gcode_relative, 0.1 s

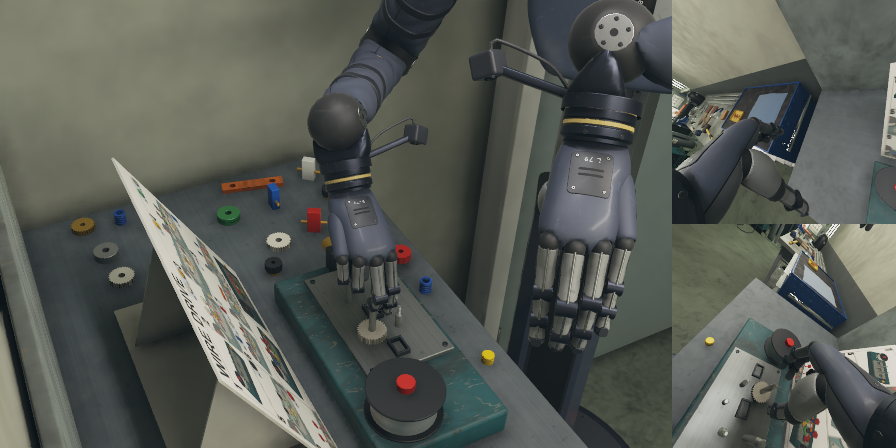R 307 -279 1014, 0 0 -100, 84 54 0, 46, tips 15 14 125, 23 82 127, 5 68 121, -10 40 66, -22 40 59. L 503 -78 1239, 0 0 -100, -100 0 0, 96, tips 15 12 123, 21 -106 124, 4 -106 125, -13 -107 122, -28 -104 102. Camera 1074 -125 1739, -76 -20 -62, -26 97 0

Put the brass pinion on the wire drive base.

T1 G91 G1 X0.0 Y0.0 Z0.0 A0.0 B0.0 C0.0 S67.1
T1 M100 (thumb) 0.9 -6.1 -1.1
T1 M100 (index) -2.9 5.0 -1.9
T1 M100 (middle) 0.7 -0.7 -12.3
